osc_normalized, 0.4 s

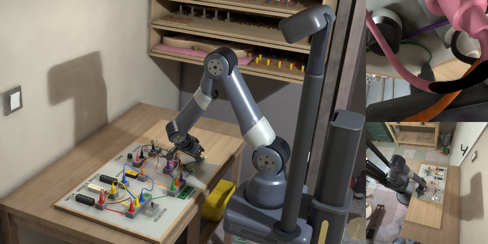R 391 -140 37, -18 -62 -77, 96 -29 0, 0. Base. Camera -272 1505 1035, 37 -82 -43, -90 -43 5

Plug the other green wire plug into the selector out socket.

[-0.003, -0.006, 0.096, 0.004, -0.001, 0.002, 0.53, 0.000, 0.000, 0.000]
